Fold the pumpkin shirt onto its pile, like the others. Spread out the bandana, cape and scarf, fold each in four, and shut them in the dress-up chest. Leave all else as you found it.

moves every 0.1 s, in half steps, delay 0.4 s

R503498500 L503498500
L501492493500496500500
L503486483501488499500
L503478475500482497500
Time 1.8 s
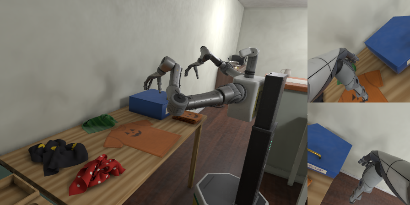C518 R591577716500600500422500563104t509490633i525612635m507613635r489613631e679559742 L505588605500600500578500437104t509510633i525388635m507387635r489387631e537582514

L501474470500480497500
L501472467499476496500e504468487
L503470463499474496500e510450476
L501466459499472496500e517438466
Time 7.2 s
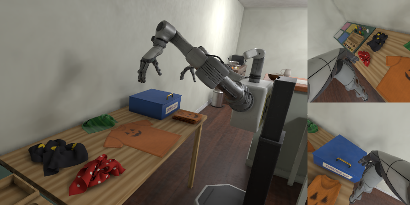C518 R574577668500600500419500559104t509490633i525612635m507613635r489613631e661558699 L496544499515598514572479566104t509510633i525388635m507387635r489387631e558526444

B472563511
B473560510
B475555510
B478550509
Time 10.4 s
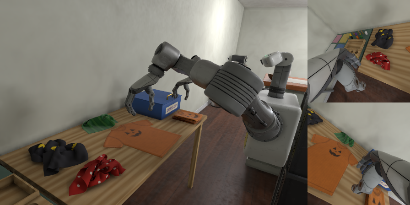C518 R549591576500600500414500551056t513515634i525586635m506586635r489586631e634565618 L490567442513599505595486528054t513484634i525414636m506414635r489414631e546522364

R503524494t500501500 L510542569503528503500
R503518494 L510534561503524503500e475492545
R501516496 L510530552501522504500e479492541
R504520496 L516534544501518504500
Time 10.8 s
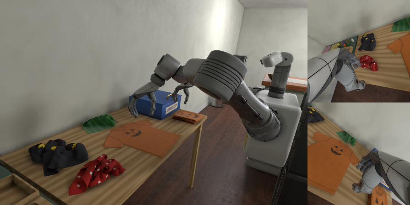C518 R549597575500600500414500550049t513518634i524583635m506584635r489584631e634568619 L493578460511599500599489503050t513482634i525416635m506415635r489416631e540517374

R503526494 L524542538503514503500
R503532492 L531552539503514503500
R501538490 L536560544503516503500
R501542490 L540568551504518504500
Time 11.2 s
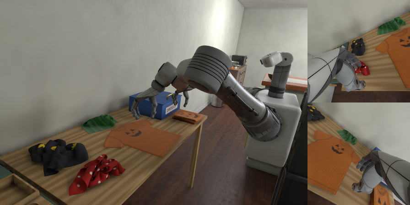C518 R549602574500600500414500551049t513519634i524583635m506583635r489584631e634571619 L494587473509600498598491484048t513482634i525417635m506417635r489416631e535515383

R501546490 L543574554503518506500e459522561
R501546490 L544576555503518506500e458528568
R503546492 L544576555504520504500e458536568
R503542492 L543572554504518504500
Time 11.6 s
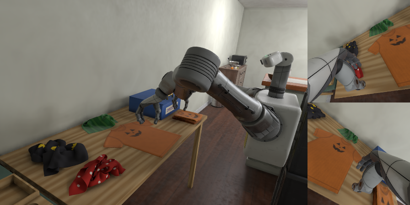C518 R550609573500600500414500551049t513519634i524583635m506583635r489584631e634574618 L500597482506600498596493473048t513482634i525417635m506417635r489416631e530517391

R501540490e500536497 L540566548503516503500
R501534490e500534497 L536558541503516503500
R503528492e501524499 L527546532503512503500
R503514494e500508500 L516526518
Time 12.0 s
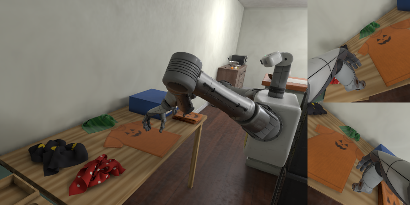C518 R550619571500600500414500550049t513519634i524583635m506583635r489584631e634580618 L508613494502600498592497460048t513482634i525417635m506417635r489416631e521522404

L506508506501502501500
hold
R501498499
hold
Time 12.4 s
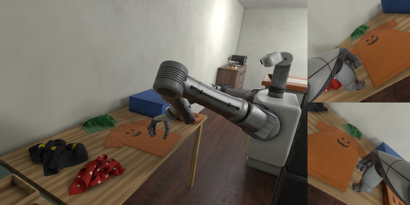C518 R550627569500600500414500550049t513519634i524583635m506583635r489584631e634585617 L515626503500600499587500450048t513482634i525417635m506417635r489416631e515530416

hold
L499500499
hold
L500498497
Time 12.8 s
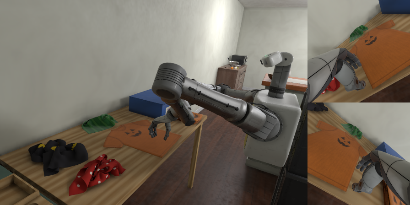C518 R550627569500600500414500551049t513519634i524583635m506583635r489584631e634585617 L516627504499600500586500450048t513482634i525417635m506417635r489416631e514532417

hold
hold
hold
R499526499 L500526500
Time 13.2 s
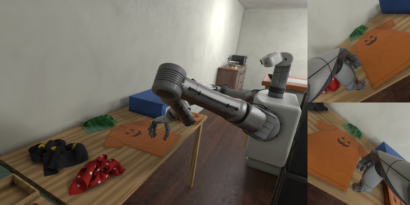C518 R550627569500600500414500551049t513519634i524583635m506583635r489584631e634585617 L515627504500600500586500450048t513482634i525417635m506417635r489416631e514532417

R499556499 L500556503
R496578499 L499580504e476564527
R493584499500500503500 L499586507501500499500e478568528
R496582499 L500582506e480566526
R499566499 L500568503e486558520
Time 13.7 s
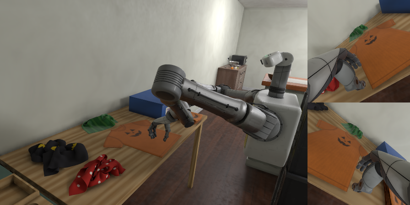C518 R549631569500600500414500551049t513519634i524583635m506583635r489584631e634586617 L515631504499600500586500450048t513482634i525417635m506417635r489416631e514533417

R501538499 L500538500
L501512499
L503498500
hold
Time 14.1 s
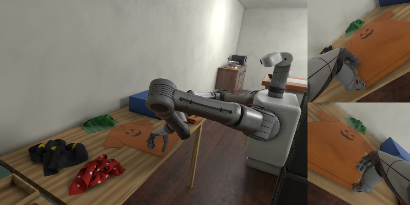C518 R548648569500600500414500551048t513519634i524583635m506583635r489584631e635596615 L515648506500600500586500450048t513482634i525417635m506417635r489416631e509547423

R501498499
hold
hold
R503496497
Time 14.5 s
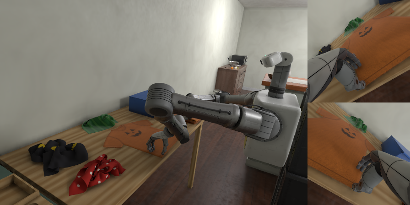C518 R548651569500600500414500550048t513519634i524583635m506583635r489584631e636599615 L515652506500600500586500450048t513482634i525417635m506417635r489416631e508551424

hold
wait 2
R501500499 L501500499
R501502499 L501502499
R501504499 L501504499
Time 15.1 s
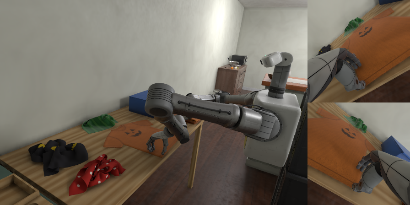C518 R548651569500600500414500551048t513519634i524583635m506583635r489584631e636599615 L515652506500600500586500450048t513482634i525417635m506417635r489416631e508551424

R501504499
R501504499 L501502499
R501504499 L501504499
L501504499
L501504499
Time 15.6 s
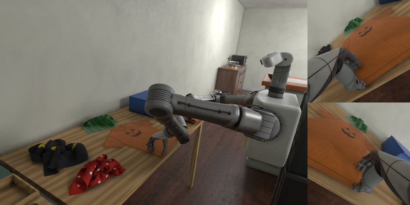C518 R548652569500600500414500550048t513519634i524583635m506583635r489584631e636599615 L515652506500600500586500450048t513482634i525417635m506417635r489416631e508552425

hold
R501500499
L501500499
R501500499
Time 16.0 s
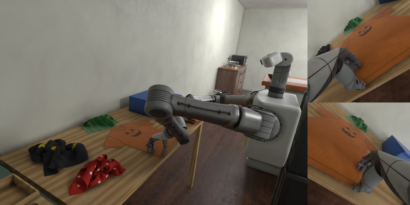C518 R548653569500600500414500550048t513519634i524583635m506583635r489584631e636599615 L515653506500600500586500450048t513482634i525417635m506417635r489416631e508553425

hold
Lt500499501
hold
R501500499t500503500i500497500m500497500r500496500 Lt500497500i500503500m500503500r500503500
R501502499t501504500i500496500m500495500r500495500 L501502499t501495500i500504500m500505500r500505500
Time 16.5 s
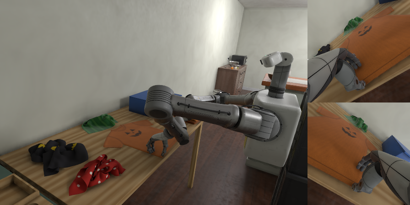C518 R548653569500600500414500551048t513519634i524583635m506583635r489584631e636600615 L515654506500600500586500450048t513481634i525417635m506417635r489416631e508553425

R501502499t501504500i500496500r500495500 Lt501495500i500504500r500505500
R500502500t501504500i500496500m500495500r500495500 L501502499t501495500i500504500m500505500r500505500
Ri500496500m500495500r500495500 L501504499t501495500i500504500m500505500r500505500
R501502499t501504500i500496500m500495500r500495500 Li500504500m500505500r500505500
Ri500496500m500495500r500495500 Lt501495500i500504500m500505500r500505500
Rt501504500i500496500m500495500r500495500 Lt501495500i500504500m500505500r500505500
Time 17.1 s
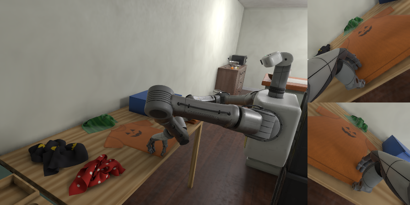C518 R548654569500600500414500550041t514522634i524579635m506579635r489579631e636600614 L515654506500600500586500450040t514478634i525421635m506421635r489421631e508553425

R500504500t501504500i500496500m500495500r500495500 Lt501495500i500504500m500505500r500505500
Rt501504500i500496500m500495500r500495500 L500502500t501494500i500504500m500505500r500505500
R500502500t501505500i500496500m500495500r500495500 Lt501494500i500504500m500505500r500505500
Ri500496500m500495500r500495500 L500504500t501494500i500504500m500505500r500505500
